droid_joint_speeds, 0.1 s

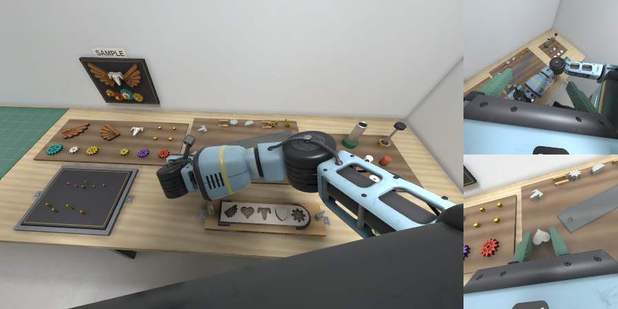R joints 93 -2 -103 74 16 -86 -73, 604 30 28, 81 -21 -55, -26 -97 0, 36. L joints 122 32 -40 110 -76 89 18, 401 59 528, 27 -72 -64, -94 -35 0, 110. Torso joints 430. Base. Head -11 51. Camera 176 -15 534, 62 -13 -78, -20 -98 0

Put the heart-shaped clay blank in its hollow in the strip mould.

[0.25, 0.42, 0.02, 0.73, 0.04, 0.18, -0.27, 0.70, 0.00, 0.00, 0.00, 0.00, 0.00, 0.00, 0.00, 0.00, 0.000, 0.000, 0.000, 0.00, 0.00, 0.00]
